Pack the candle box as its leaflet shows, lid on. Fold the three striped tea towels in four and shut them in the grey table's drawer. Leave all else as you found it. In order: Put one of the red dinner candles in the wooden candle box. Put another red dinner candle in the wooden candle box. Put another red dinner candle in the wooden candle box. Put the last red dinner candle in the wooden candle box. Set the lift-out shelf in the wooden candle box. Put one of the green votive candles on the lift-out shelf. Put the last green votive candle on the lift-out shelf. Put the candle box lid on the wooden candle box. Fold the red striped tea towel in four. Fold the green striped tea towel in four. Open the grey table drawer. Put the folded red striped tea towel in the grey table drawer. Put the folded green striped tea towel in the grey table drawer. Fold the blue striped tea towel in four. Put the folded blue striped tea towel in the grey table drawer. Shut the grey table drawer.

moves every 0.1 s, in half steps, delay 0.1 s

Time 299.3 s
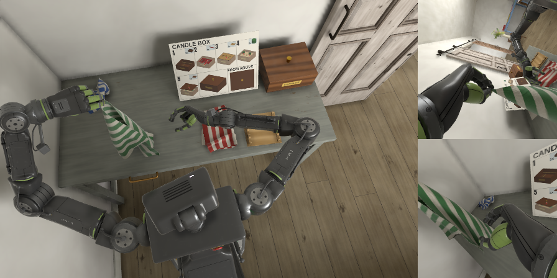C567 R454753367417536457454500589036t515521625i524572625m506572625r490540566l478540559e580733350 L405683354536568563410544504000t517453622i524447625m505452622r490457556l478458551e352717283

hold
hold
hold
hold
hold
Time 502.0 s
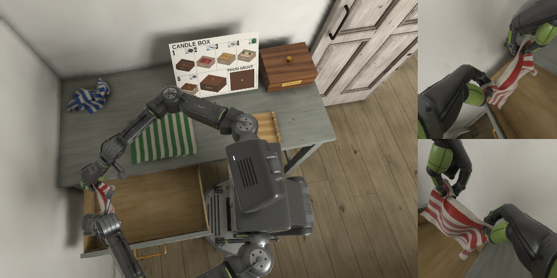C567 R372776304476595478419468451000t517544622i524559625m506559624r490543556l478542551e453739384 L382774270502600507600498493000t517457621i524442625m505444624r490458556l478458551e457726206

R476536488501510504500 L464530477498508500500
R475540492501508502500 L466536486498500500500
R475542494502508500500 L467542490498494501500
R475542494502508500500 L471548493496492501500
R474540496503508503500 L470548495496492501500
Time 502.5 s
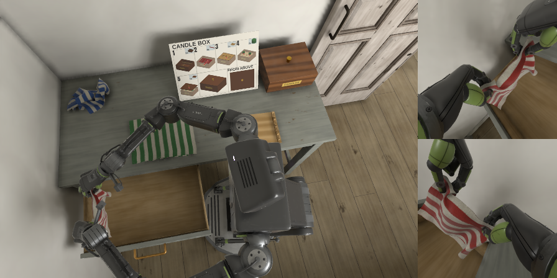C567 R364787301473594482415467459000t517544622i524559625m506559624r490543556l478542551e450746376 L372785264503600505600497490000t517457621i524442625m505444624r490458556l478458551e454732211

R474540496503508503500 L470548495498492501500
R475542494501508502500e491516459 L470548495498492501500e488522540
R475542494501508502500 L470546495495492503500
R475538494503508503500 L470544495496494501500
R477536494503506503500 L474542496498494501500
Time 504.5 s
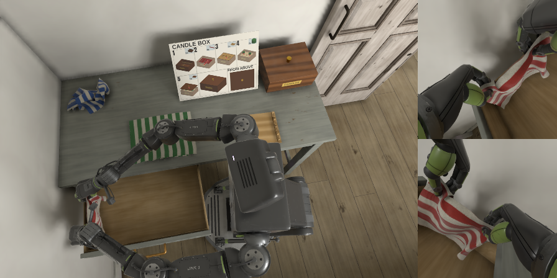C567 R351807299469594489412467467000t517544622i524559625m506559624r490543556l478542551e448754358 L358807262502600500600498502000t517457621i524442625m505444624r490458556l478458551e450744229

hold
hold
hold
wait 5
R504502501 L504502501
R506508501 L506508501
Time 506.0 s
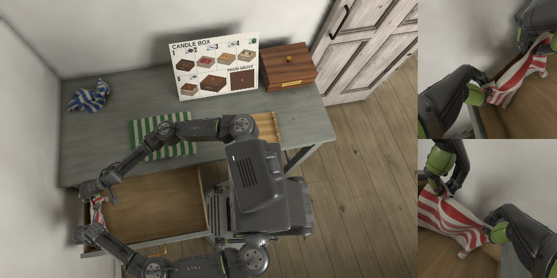C567 R354814299469594489412467467000t517544622i524559625m506559624r490543556l478542551e450759359 L360814262502600500600498502000t517457621i524442625m505444624r490458556l478458551e451748228

R532532505 L530530505
R533530508 L536530504e504506482
R537526507 L539528507
R539524507 L537522507
R539524507 L541524508
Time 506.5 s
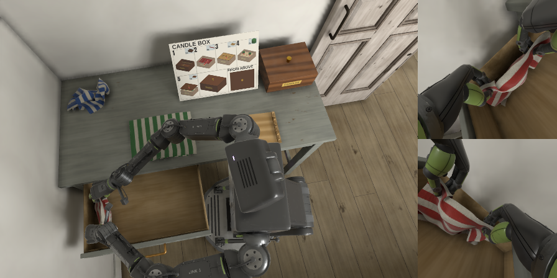C567 R362823301469594489412467467000t517544622i524559625m506559624r490543556l478542551e454767366 L369823264502600500600498502000t517457621i524442625m505444624r490458556l478458551e453750222

R541524508e515518524 L542522506
R541522508 L542522506
R541520508 L542520506
R541520508 L541518508
R543516508 L543518508
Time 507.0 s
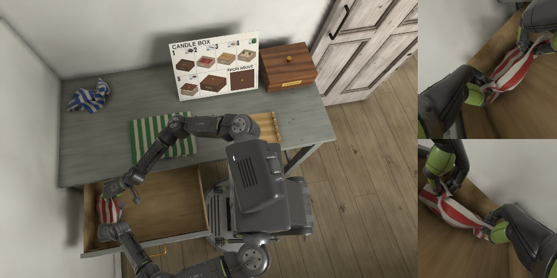C567 R373830303469594489412467467000t517544622i524559625m506559624r490543556l478542551e460773373 L380830266501600500600499502000t517457621i524442625m505444624r490458556l478458551e456753216

R543516508 L543516508
R543516508 L544514506e505504489
R543514508 L544514506
R539512507 L539512507
R534510506 L535510506
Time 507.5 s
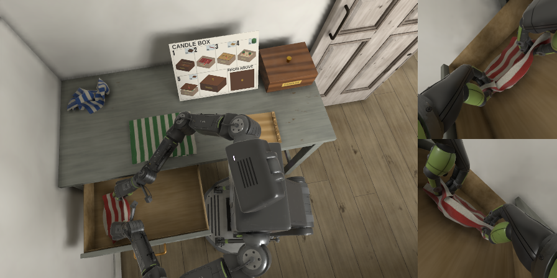C567 R385835305469594489412467467000t517544622i524559625m506559624r490543556l478542551e466778380 L391835268501600500600499502000t517457621i524442625m505444624r490458556l478458551e458755212

R523506506 L526506504
R516502504 L516502502
L508500500499500498500
hold
R502498500 L500498500500500500500
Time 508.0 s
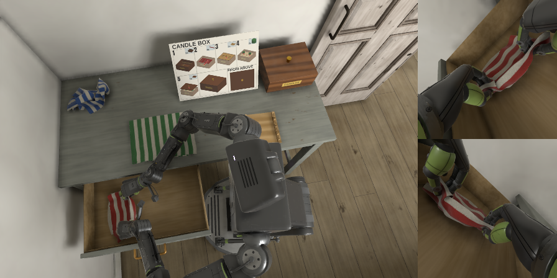C567 R389836306469594489412467467000t517544622i524559625m506559624r490543556l478542551e468779381 L396837269502600500600498502000t517457621i524442625m505444624r490458556l478458551e459756211

hold
hold
hold
R512500501e501496504 L514506501
R522500503 L522512503
R518500504t500512494i497490496m500493497r500499502l500499501 L518510502t500488495i498509497m500506497r500500502l500501501
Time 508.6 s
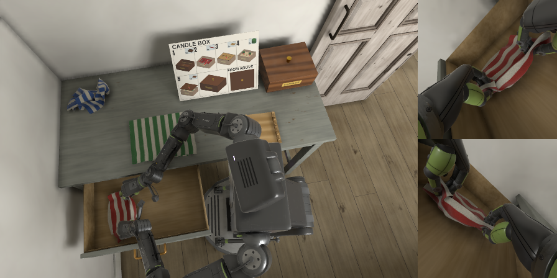C567 R391837306469594489412467467000t517544622i524559625m506559624r490543556l478542551e469779383 L397838269502600500600498502000t517457621i524442625m505444624r490458556l478458551e459757210

R510500502t499497500i499498499m500500499r500498506l501498505 L512502503t498503500i499500499m501497500r500501504l501502505
R508498502t498483502i500508500m500508501l501498508 L510498502t498516503i500491501m501489502r500501506
R512498503t498485502i500506500m500506501 L512498503t498514503i500493501m501491502r500501504l501501506
R518498502t499480502i500512501m500512502r500500502 L516498502t499518502i500487501m500487501
R522498503t500492501i500505500m500505501r500500502l500500502 L520496503t500507501i500495500m500495500r500500502l500501502
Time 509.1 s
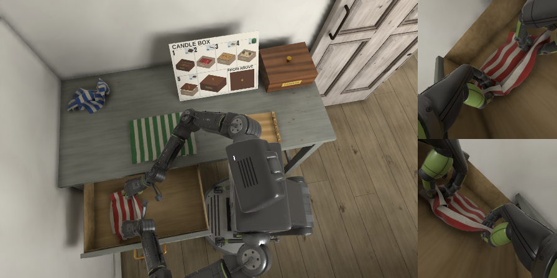C567 R394837307469594489412467467020t515530624i524565625m506565625r490541562l479539558e471780384 L400839270502600500600498502020t515470624i524435626m506435625r490459562l479461557e460758209

R524496504t500492500i500507500m500507500r500500502 L523494506t500507500i500493500m500493500r500500502l500500502
R524492504t500497500m500503500r500500502 L525494506m500497500r500500502
R522490503t500496500i500504500m500504500r500500502 L522490503t500504500i500496500m500496500r500500502
R518484504i500503500m500503500 L516482502t500503500i500497500m500497500e497488493
R510466502r500500501 L510464500r500501501e494474492
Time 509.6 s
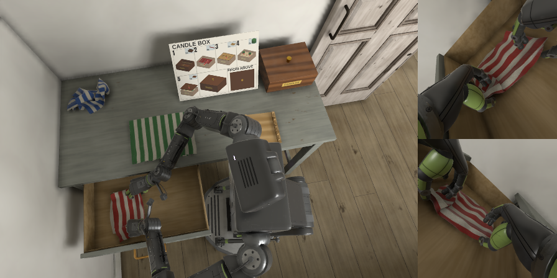C567 R400835308469594489412467467039t515520624i524573625m506574625r490540565l479539560e473780388 L406837271502600500600498502038t515480624i524427626m506426625r490459565l478461560e461757207

R502448499t500498500i500502500m500502500 L504448501t500502500i500498500m500498500r500501501
R500440500 L500440500
R502440500t500497500i500502500m500502500e483470512 L502440500t500503500i500498500m500498500
R502442499t500498500e483468510 L502438500
R502442500t500497500i500503500m500503500e486472509 L502438500t500503500i500497500m500497500
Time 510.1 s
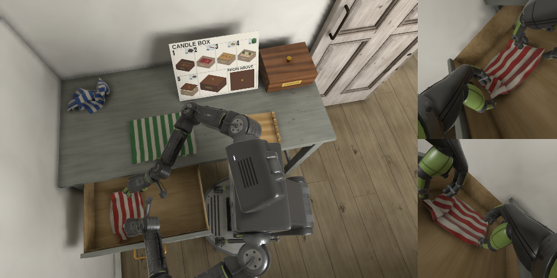C567 R400821308468594489412467467044t515517624i524576625m506577625r490540566l479539560e470773391 L407823271502600500600498502044t515483624i524424626m506423625r490460566l479461560e460748204

R500440500e488474509 L500438498
R500442500t500497500i500503500m500503500e486474507 L502440499t500503500i500496500m500497500
R500440498 L502438500t500503500
R502442499t500496500i500503500m500503500 L500440500t500504500i500497500m500497500
R502442500i500503500 L500440500
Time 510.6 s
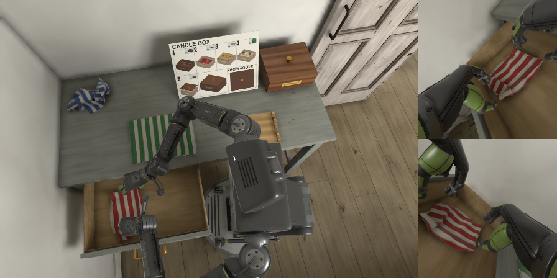C567 R400806308469594489412467467052t515514624i524580625m506580625r490540566l479539560e467766394 L407806271502600501600498502052t515487624i524419626m506420625r490460566l479461560e460740201

R502440500t500496500i500504500m500504500 L502440500t500503500i500497500m500496500
R502440499 L502438500e498464500
R502446499m500502500 L502442500m500498500e498464500
R502466500 L502464499
R502488500
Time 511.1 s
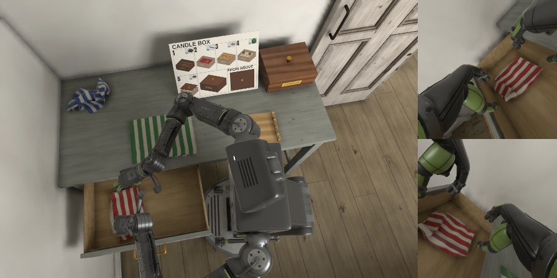C567 R400791308468594489412466467060t514509624i524584625m506584625r490540566l479539560e464760394 L407791271502600500600498502059t515490624i524416626m506416625r490460566l479461560e460732200

hold
hold
hold
hold
R500500498 L501498502
hold
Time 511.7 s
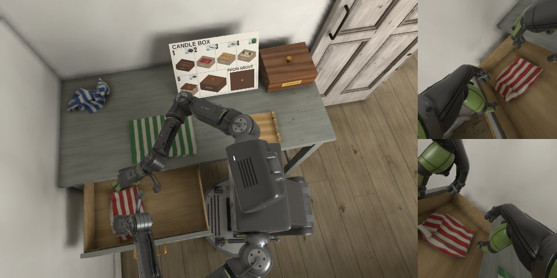C567 R400790308469594489412467467060t514509624i524584625m506584625r490540566l479539560e464760394 L407790271502600500600498502059t515490624i524416626m506416625r490460566l479461560e460732200

hold
hold
B500500496
B500500483
B500500466
B500500451
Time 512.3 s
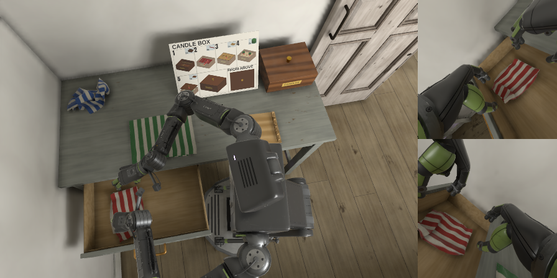C567 R401791315468594491410467472060t514509624i524584625m506584625r490540566l479539560e469760398 L405790278502600500600498497059t515490624i524416626m506416625r490460566l479461560e455732205

B500500441
B500500437
B500500437
B500500444
B500500455
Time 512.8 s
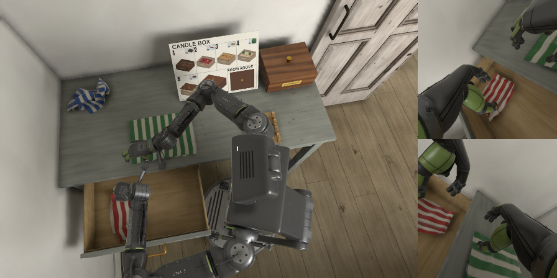C567 R409791346467594498406467493060t514509624i524584625m506584625r490540566l479539560e494760410 L405790308502600500596498474059t515490624i524416626m506416625r490460566l479461560e436732226

B500500471
B500500488
R502498498
hold
hold
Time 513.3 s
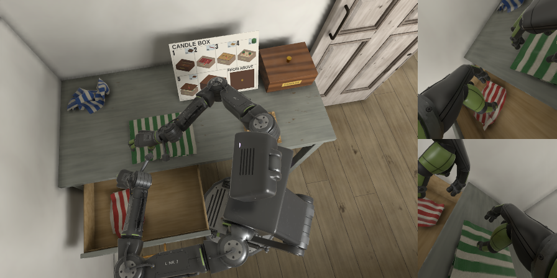C567 R411791352467594500406467498060t514509624i524584625m506584625r490540566l479539560e500760412 L405790315502600500595498469059t515490624i524416626m506416625r490460566l479461560e432732231

hold
hold
R505496506500496500500 L507496505
R505494514500492498500 L511494513502498500500t500501500i500499500
R511492527498488496500 L519492524502496500500
R514490539495482494500t501499500i500501500m500501500 L526490536504494500500t500502500i500499500m500499500
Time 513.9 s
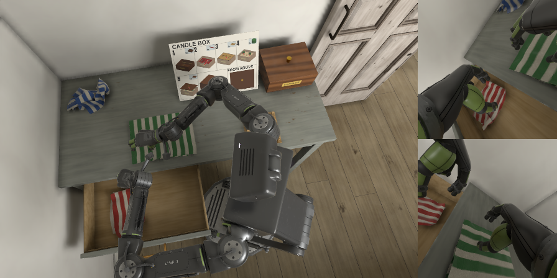C567 R412790354468595498405468494060t514509624i524584625m506584625r490540566l479539560e503758416 L407790317502600501595498470060t515490624i524416626m506416625r490460566l479461560e432732234

R517486548495476494500 L533488547506494501500
R518484552495472492500t500498500i500502500 L535486551506492501500i500499500m500499500
R520486554495472492500t500499500i500501500m500501500 L538486552504492500500m500499500
R520486554495472492500t500499500i500501500e524478514 L538488552504492500500i500499500e498494559
R518490554497476490500e530466519 L538492552504492500500e498494559
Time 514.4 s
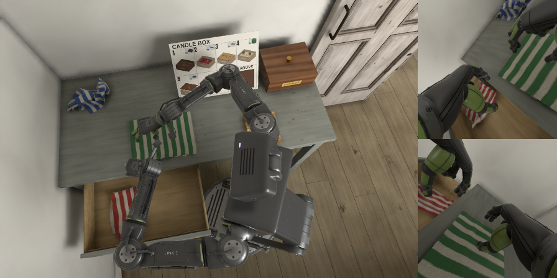C567 R417787368476596488408473473063t515508624i524586625m506586625r490540566l479539560e515749424 L416787331502600505597499476062t515492624i524415626m507414625r490460566l479461560e431732248

R520496552499480488500 L535496551504492500500e502500560
R518498552503486486500 L537502550502494500500
R519506550506490483500 L538506552502494502500
R517508550508492483500 L536508553500492502500
R517510550508492483500 L535510551500492500500
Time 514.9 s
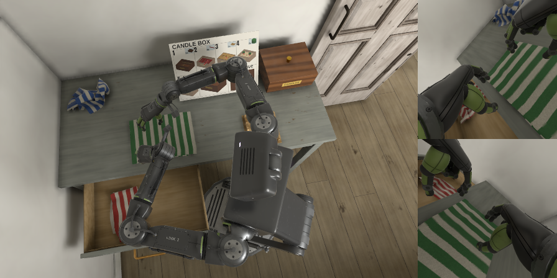C567 R422788383490599487410486459063t515508624i524586625m506586625r490540566l479539560e519744427 L426788347501600508599500483063t515492624i524414626m507414625r490460566l479461560e433734266

R517508545507492485500 L533510545500494500500
R514506537507494487500 L528508537500494500500
R511504525505496489500 L521504526e514502537
R507500513503498494500 L514500515e508496521
hold
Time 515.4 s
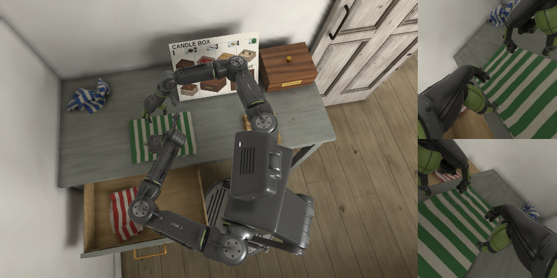C567 R426790394503600492411499454063t515508624i524586625m506586625r490540566l479539560e519742427 L433790358501600507599500488063t515492624i524414626m507414625r490460566l479461560e437735277

R502498500
L502496498
hold
R502500498
R502504496 L500502498
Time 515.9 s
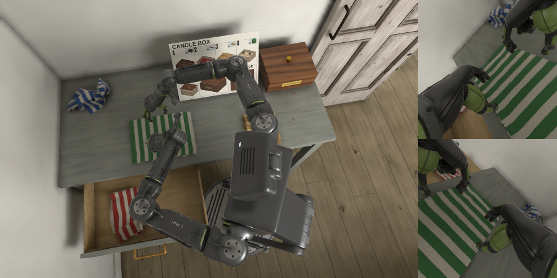C567 R426790395504600492411500454063t515508624i524586625m506586625r490540566l479539560e519743427 L433790358501600508599500488063t515492624i524414626m507414625r490460566l479461560e437735278

R500508496m500501500 L500508498t500501500i500499500m500499500
R500514496 L502518496
R500524496t500499500i500501500 L502524496
R502532496 L500532496
R502536498 L500536498
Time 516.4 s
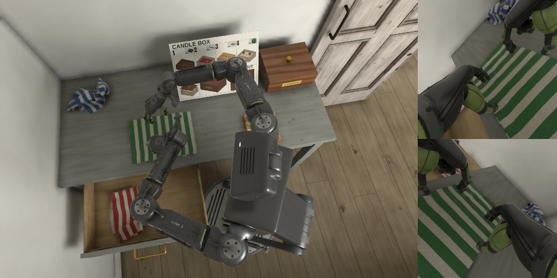C567 R426796395504600492412500453065t515507624i524587625m507587625r490540566l479539560e518745426 L433796358501600507599500488064t515493625i524413626m507413625r490460566l479461560e437739277

R500536498 L502536496e504532502
R500536496 L502536496e506544499
R502532496 L500532496
R502528496m500501500 L500528496t500501500m500499500
R500518498e496500498 L500520496
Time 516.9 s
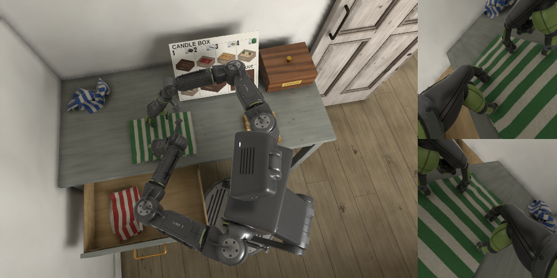C567 R426806394504600492411500454065t515507624i524587625m507587625r490540566l479539560e518749425 L433806357501600507599500488065t515493625i524413626m507413625r490460566l479461560e438747277

R502510498e494498499 L502512498
hold
R502508498 Lt501501500
Rt500499500 Lm499499501
hold
Rt500501500m499500501 Lt501500500m499500501
R504506498t500506500i500497500m500498501l500500499 Lt501493500i500502500m500503501r500500499l500500499
Rt500513500i499494500m500494500r500500497l500500497 L502506498500498498500t501486500i499506500m500506500r500500497l500500497
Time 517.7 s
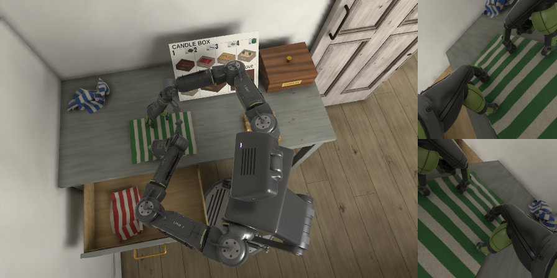C567 R425807394503600492411499454065t515506624i524587625m507586625r490540566l479539560e517749425 L433807358500600508599501488065t515493624i524413626m506414625r490460566l479461560e438748277

Rt501523498i499489500m500490499 Lt502476498i499511500m500511499l501500497
Rt502528495i499486499m499485498r500500497l501500497 L504506498502500498500t502472495i499514499m499515498r500500497
Rt501521496i500488498m499488498r500500497l501501498 Lt501479495i499512498m500513498r500500497l501499498
Rt500509498i500492499m499491499 Lt500492498i499510498l500500498
Rt499496502i500498500m500499501r499500500 Lt499504502i500504500m500501501r500500499l500500499
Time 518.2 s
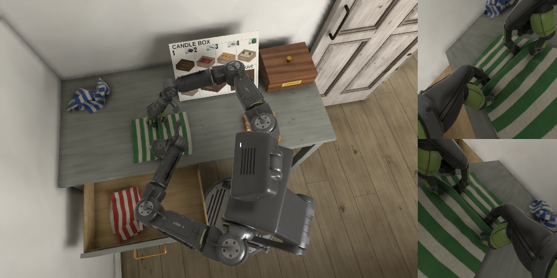C567 R425807394503600492412499453022t517535621i523572624m506571623r490540561l479540556e517749425 L432807358500600509599501489021t516464620i523426625m506429623r490460562l479460556e438748277

R506502501500500498500t499487503i500504501m500505502r500500502l500500502 Lt499514504i500498501m500495502r500500502l500500502
Rt499482503i500507501m500508502r500500504 L504502496t499519503i500494501m500492502r500499504l500500502
Ri500504501m500506502r500500504 Li500496501m500494502
R502504498t499488501i500503500m500505502r500500502l500500502 Lt499512501i500497500m500495502r500500502l500500502
Rt499493501i500499500m500502502r500500502 Li501500500m500497502r500500502
